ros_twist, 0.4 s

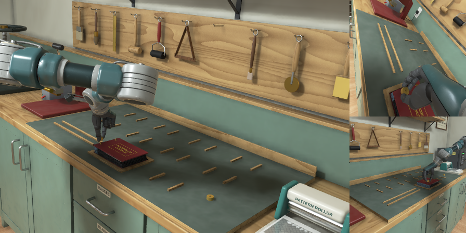R 435 -239 89, 2 1 -100, 98 22 2, 13, tips 15 30 125, 24 57 125, 6 58 125, -10 42 56, -22 42 51. Base. Camera -762 -842 612, 92 24 -31, 28 -96 6

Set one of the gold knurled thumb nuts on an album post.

twist: {linear: {x: 0.002, y: -0.002, z: -0.022}, angular: {x: 0.00, y: -0.02, z: 0.00}}
gripper: {position: 0.000}
thumb: {thumb_x: 0.002, thumb_y: -0.003, thumb_z: 0.002}
index: {index_x: 0.000, index_y: 0.000, index_z: 0.000}
middle: {middle_x: 0.000, middle_y: 0.000, middle_z: 0.000}
ring: {ring_x: 0.000, ring_y: 0.000, ring_z: 0.000}
little: {little_x: 0.000, little_y: 0.000, little_z: 0.000}
cmd_vel: {linear: {x: 0.000, y: 0.000}, angular: {z: 0.000}}
